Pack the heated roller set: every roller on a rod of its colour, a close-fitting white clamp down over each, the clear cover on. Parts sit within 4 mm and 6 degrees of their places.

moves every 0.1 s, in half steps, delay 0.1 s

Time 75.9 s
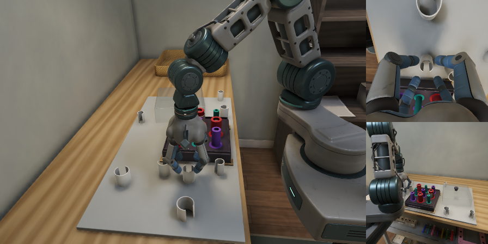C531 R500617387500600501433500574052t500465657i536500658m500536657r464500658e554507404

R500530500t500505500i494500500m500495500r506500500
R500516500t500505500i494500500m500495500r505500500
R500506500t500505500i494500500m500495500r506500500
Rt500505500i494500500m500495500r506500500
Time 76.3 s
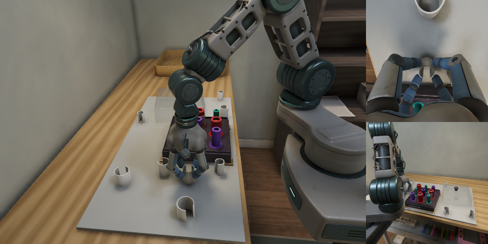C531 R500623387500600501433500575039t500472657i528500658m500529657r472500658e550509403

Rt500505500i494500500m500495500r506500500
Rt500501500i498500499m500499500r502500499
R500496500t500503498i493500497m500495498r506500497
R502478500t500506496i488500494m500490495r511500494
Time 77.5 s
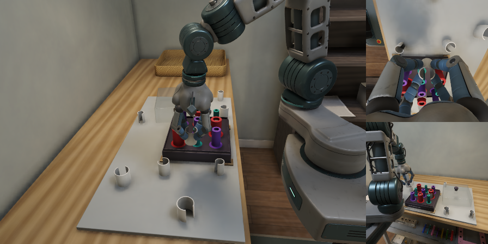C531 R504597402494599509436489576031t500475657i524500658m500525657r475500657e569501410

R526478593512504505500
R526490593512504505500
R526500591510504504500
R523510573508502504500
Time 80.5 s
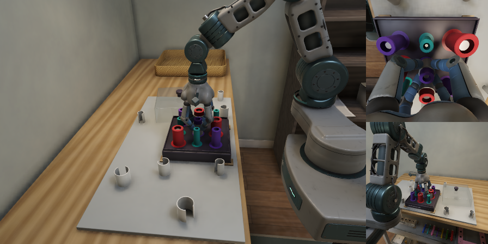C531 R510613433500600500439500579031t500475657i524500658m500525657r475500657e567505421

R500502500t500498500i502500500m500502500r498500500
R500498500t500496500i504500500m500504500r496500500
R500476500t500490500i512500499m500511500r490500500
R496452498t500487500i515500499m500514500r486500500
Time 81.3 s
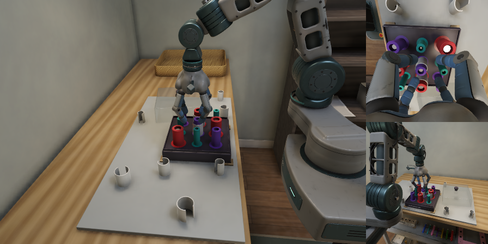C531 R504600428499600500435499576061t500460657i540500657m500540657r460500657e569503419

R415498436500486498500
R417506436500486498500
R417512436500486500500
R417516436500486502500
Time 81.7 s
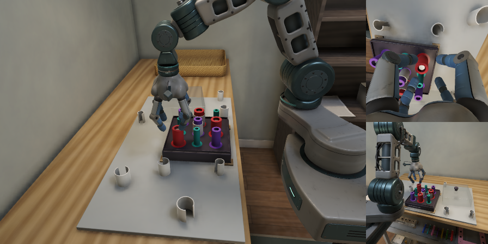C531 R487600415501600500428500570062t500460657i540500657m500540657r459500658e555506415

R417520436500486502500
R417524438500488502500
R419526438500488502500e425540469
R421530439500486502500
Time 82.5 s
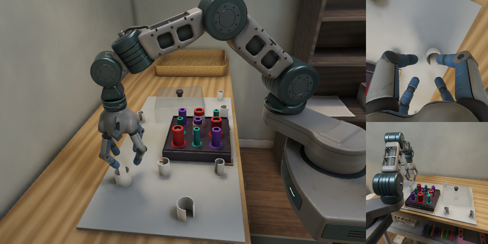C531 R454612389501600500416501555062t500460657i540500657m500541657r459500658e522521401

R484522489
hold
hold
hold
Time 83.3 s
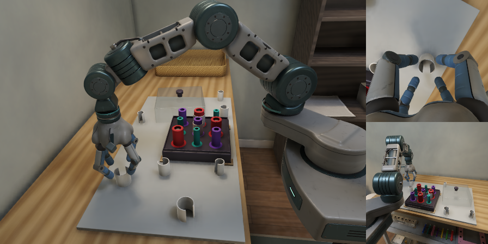C531 R451618387500600500415500553057t500462657i539500657m500538657r462500658e517525398

R500530500t500505500i496500500m500495500r506500500
R502518500t500505500i496500500m500495500r506500500
Rt500505500i496500500m500495500r506500500
Rt500505500i496500500m500495500r506500500
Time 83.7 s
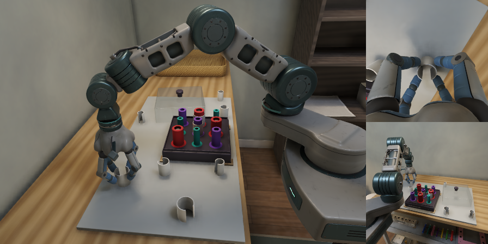C531 R451623387500600500415500553045t500468657i534500657m500533657r469500658e515527398

Rt500505500i496500500m500495500r506500500
Rt500499500i496500500m500499500r501500500
R500496500t500501500i499500500m500497499r503500499
R506478504t500505498i494500498m500492497r508500497
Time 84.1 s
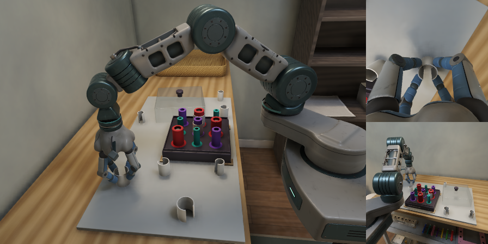C531 R451623387500600500415500553041t500470658i531500658m500531658r472500658e515527398

R516454509502502502500t500509497i490500496m500488495r513500495
R537436520504504504500t500507498i492500497m500491497r510500496
R557428528504504504500t500506498m500491497
R572432539504504504500i492500497r510500496e587450528
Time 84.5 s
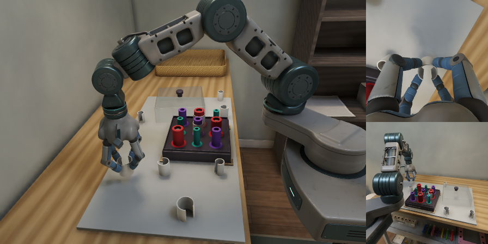C531 R456613389498600502416497554039t500472658i531500657m500529657r473500658e521522399

R580442541504504504500t500507497i491500496m500489496r511500495
R586450544504506504500t500508497i489500496m500488496r513500495
R586454544504504504500m500487495r513500494
R588460548504504504500
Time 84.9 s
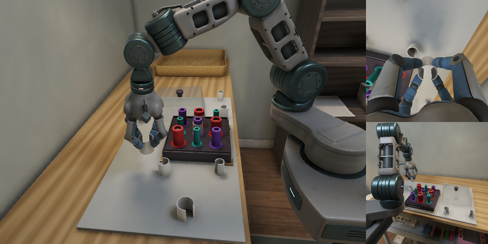C531 R472601399493600505418492557038t500472657i530500657m500529657r473500658e541511405

R590466548504504502500
R592470548504504502500r513500495
R592472548504504502500
R592476550504506504500
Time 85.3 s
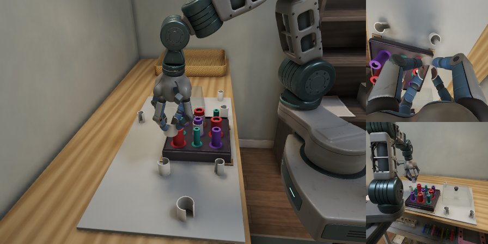C531 R491594409490599507420488559038t500472657i530500657m500529657r473500658e562503411

R592480550504506504500
R594486550504504504500
R596490550504504502500
R594500550504504502500
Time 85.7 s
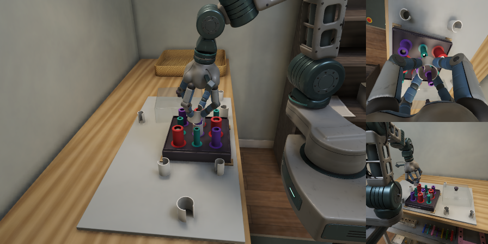C531 R511590420486598510423483561038t500472657i530500657m500529657r473500658e584499414

R588512546504504502500
R567526535502504502500t500506498i491500497m500489496r511500496
R539532520502504502500t500505498i493500498m500491497r509500497
R516522509
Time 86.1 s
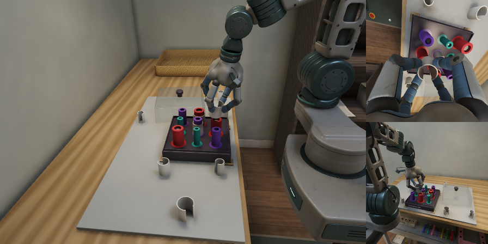C531 R527593429484598513425480563038t500472657i531500657m500529657r473500658e601499415

R504508502
Rr509500496
hold
hold
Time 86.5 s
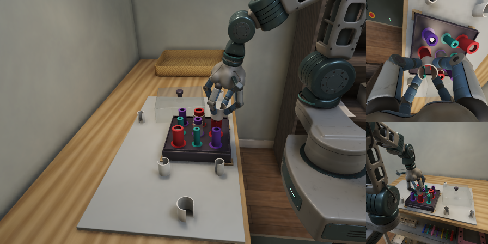C531 R528595430484598513425479563039t500472657i531500657m500529657r473500658e602499415

R502510500
R504518500
R500514502
R494506506498500500500
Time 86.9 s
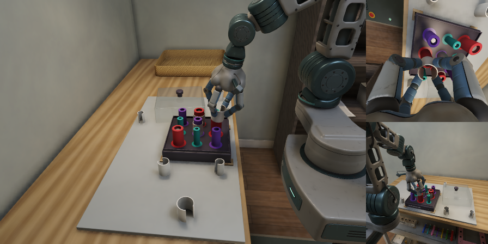C531 R528598430484598514425479563039t500472657i531500657m500529657r473500657e602499415

R490506508492500492500
R490512508485500483500
R490528508481500479500
R492542508483500481500
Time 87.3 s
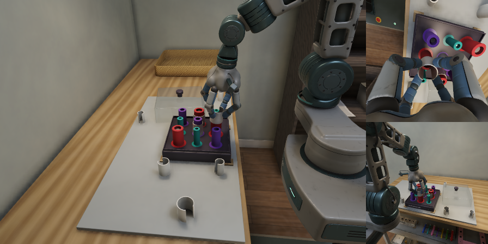C531 R527600431492599506424490564039t500472657i531500657m500529657r473500657e595499415

R496552504491500488500
R498554500496500496500
R502542498
R502526500t500506497i491500496m500490496r510500496
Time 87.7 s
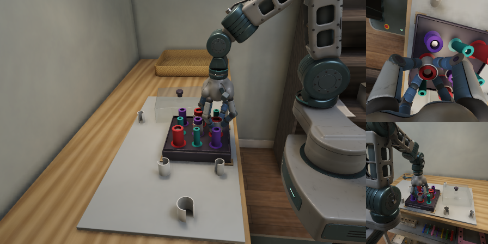C531 R526611431500600500424500565039t500472657i531500657m500529657r473500657e582500419

R500512500t500507497i490500496m500489496r511500496
Rt500507498
Rt500506498i492500497m500491496r509500496
Ri491500497m500489496r511500496
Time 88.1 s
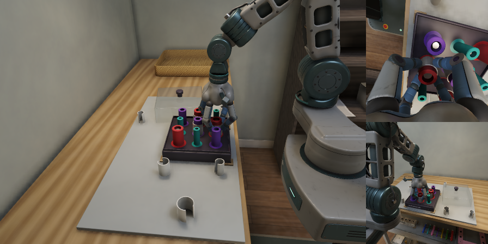C531 R526613431500600500424500565038t500472657i530500657m500529657r473500658e580501419

Ri493500498m500491497r509500497
Rt500503499i496500499m500496499r504500499
R500502500t500500501i499500500m500500501r500500499
Rt500498500i502500500m500502500r498500500
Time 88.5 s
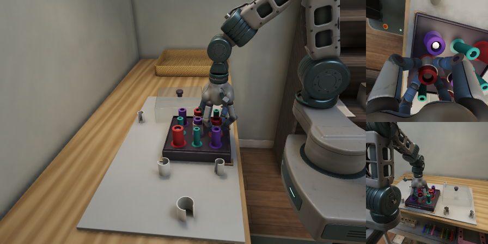C531 R526613431499600500424500565039t500472657i531500657m500530658r472500658e580501419

Rt500496500i504500500m500504500r496500500
R500488500t500489499i511500500m500510499r487500500
R500466500
R496442492500496500500t500493500i505500500r492500500
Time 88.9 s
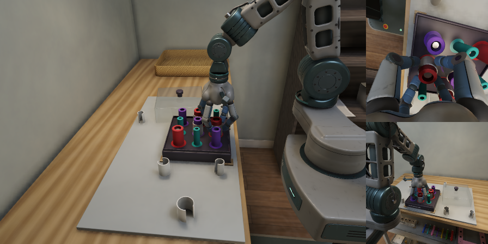C531 R526611432499600500424500565053t500464657i538500657m500536658r465500658e581501419

R489426476500492500500
R480434451500488500500
R471458425500486498500
R464482410500484498500
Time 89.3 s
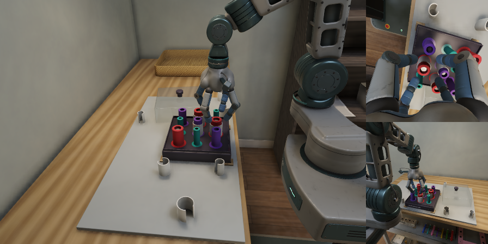C531 R523598424499600500420499560062t500460657i541500657m500541657r460500658e588499416

R460498404500484500500
R462508404498484500500
R464514404498484500500
R462518406500484500500
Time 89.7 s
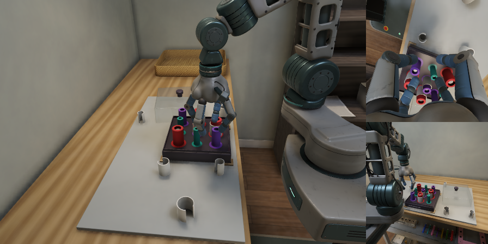C531 R516598404500600500413500550062t500460657i541500657m500541657r460500658e581499414

R462522406500484500500e443512472
R464526408498484500500
R468528411498484500500
R462530410498484500500
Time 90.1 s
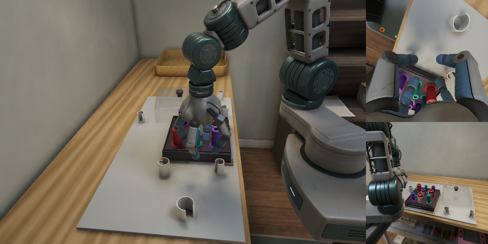C531 R509603385500600500408500540062t500460657i541500657m500541657r460500658e568501408

R462532408500486500500
R466534410500486502500
R466538412498484502500
R469538425498486500500
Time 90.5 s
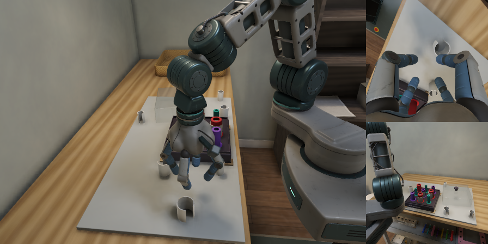C531 R501610365500600501404500529062t500460657i541500657m500541657r460500658e555505398

R476534445500490500500
R487524467500492502500
R497512488
hold
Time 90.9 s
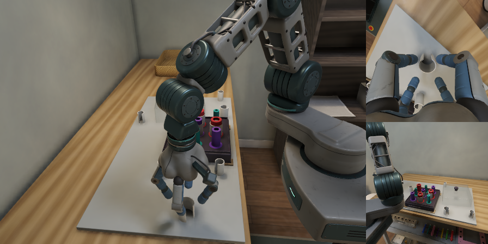C531 R497616355500600501403500522062t500460657i541500657m500541657r460500658e545509389

hold
hold
R500514500t500504500i495500500m500496500r506500499
R500528500
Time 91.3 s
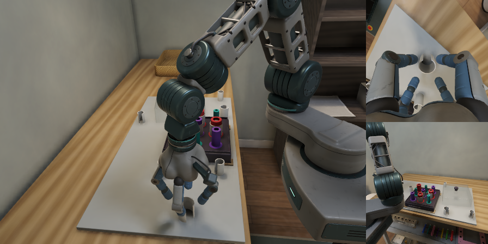C531 R497617355500600500403500522062t500460657i541500657m500541657r460500658e545509389

R500534500t500505500i495500500m500496500r506500500
R500528500t500505500i495500500m500496500r505500500
R500518500t500504500i495500500m500496500r504500500
Rt500504500i495500500m500496500r505500500
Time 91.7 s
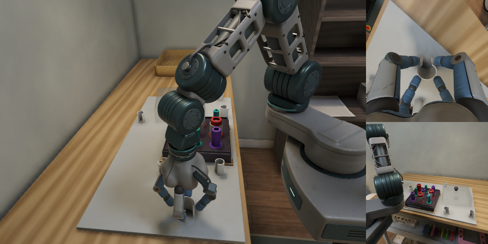C531 R497623355500600500403500522051t500466657i534500657m500536657r467500657e542511387

Rt500504500i495500500m500496500r505500500
Rt500504500i495500500m500496500r504500500
Rt500505500i499500500m500496500r502500500
R500496502498502500500t500499500i501500500m500496500r499500500
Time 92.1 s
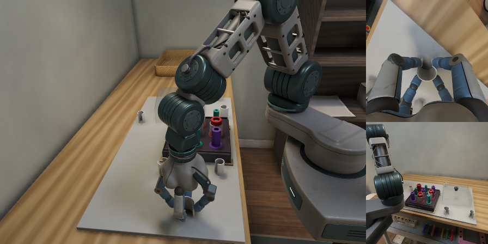C531 R497623355500600500403500522042t500470658i530500658m500531657r470500658e542511387

R500478510498504502500t500499500m500496501
R499458522498508504500t500504499i494500498m500497499r505500498
R500442544496514504500t500508497i489500496m500493497r511500496
R501436568496516504500t500511496i486500495m500489495r514500495
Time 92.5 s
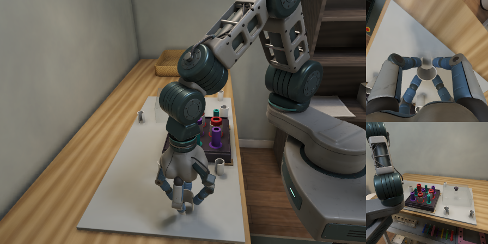C531 R497617358498600499404498526040t500470658i530500657m500529658r471500657e545509390

R500438584496518506500m500489495e562480559
R500446588496518506500t500509497
R500452592496518506500t500508497
R498458594496518506500
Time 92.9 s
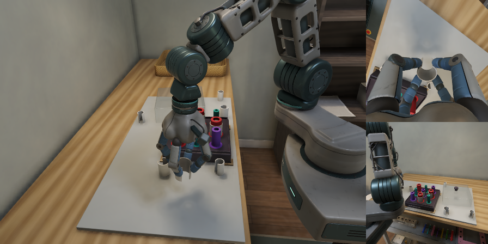C531 R497605375493600495408496539038t500471657i529500657m500528657r472500657e557504402

R500462598496520506500
R500464598496518506500
R498468598496518506500
R498472600496518506500
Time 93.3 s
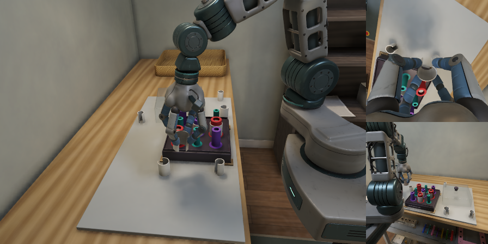C531 R496597396488599493414493551038t500471657i529500657m500528657r472500657e567502411

R500480602496518506500
R500488598496518506500
R499504578496516506500
R500514552498512504500
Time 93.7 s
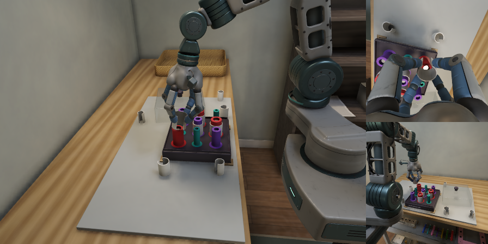C531 R495593416483598491422492562038t500471657i529500657m500528657r472500657e573501417

R501514524
R500506508
hold
hold
R500508498
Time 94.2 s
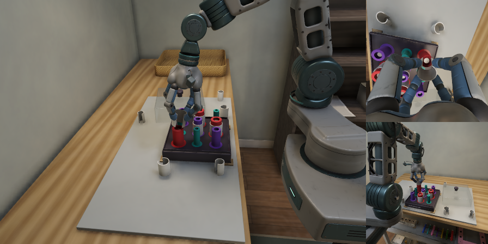C531 R495595421481598491425492565038t500471657i529500657m500528657r472500657e572502419

R500516496
R496514496
R492508496502500500500
R488508495506500490500i488499496r512499496
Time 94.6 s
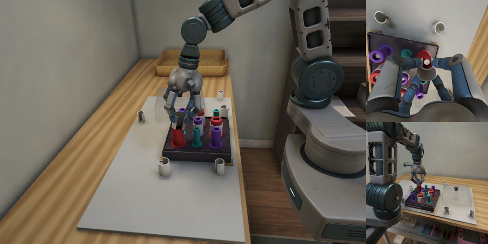C531 R495598421482598491425492565038t500471657i529500657m500528657r472500657e571502419

R488514493509500480500i488499496r512499496
R488528493511500474500i488499496r512499496
R490540496511500474500i488499496r512499496e434522489
R494552498509500484500i488498495r512498495e448528494
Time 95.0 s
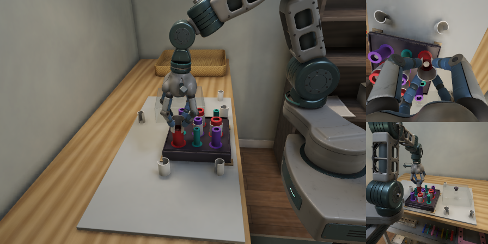C531 R493601420493600497424497565038t500471657i529500657m500528657r472500657e562504417

R498556500i488498495r512498495e468522499
R502544500i488498495r512498495e482510499
R500526500i488498495r512498495
R500512500i488498496r512498496
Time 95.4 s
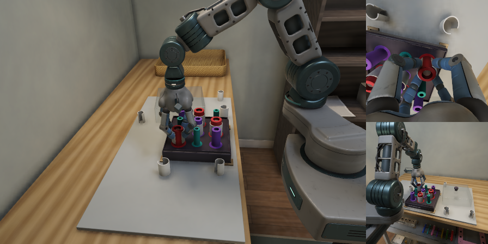C531 R493611420500600501424500565038t500471657i529500657m500528657r472500657e554508416

R502502500i488498496r512498496
Ri488498496r512498496
Ri488498495r512498495
Ri488498495r512498495
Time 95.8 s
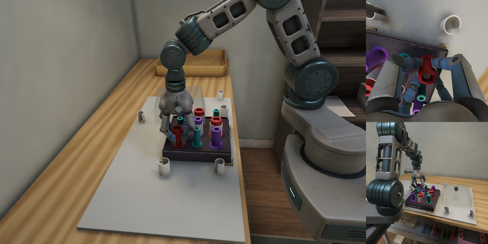C531 R493613420500600501424499565038t500471657i529500657m500528657r472500657e553508416

R500500500t500504499i494499498m500495498r506499498
R500502500t500499500i500500501m500501500r500500501
Rt500498500i502500500m500502500r498500500
Rt500496500i504500500m500504500r496500500
R500486500t500494500i506500499m500506500r493500499
R500462500i506500500
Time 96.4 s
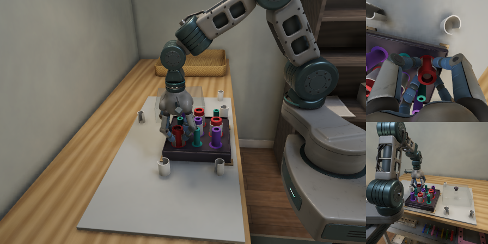C531 R493613420500600501424499565043t500469657i531500658m500531657r469500658e553508416

R508436510500496500500i504500500
R521418525500492500500
R540424548498492500500
R555446566498490498500
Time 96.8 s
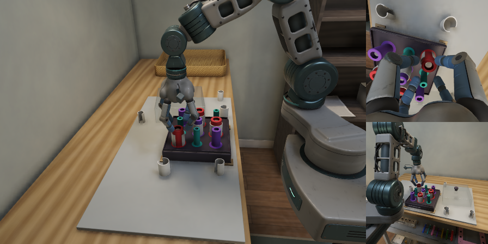C531 R494601422499600501422499562053t500464658i537500658m500536657r464500657e560505417

R567474581500490498500
R570494585500490498500
R572508585500490500500
R571518583500490500500
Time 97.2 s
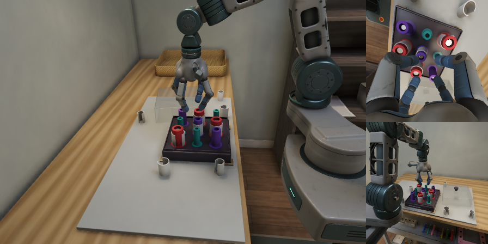C531 R507594438500600500418500557054t500463658i537500658m500536657r463500657e573502421

R569524583502490498500
R569530583502490498500
R567536581500490500500
R567540579500490500500e523514533
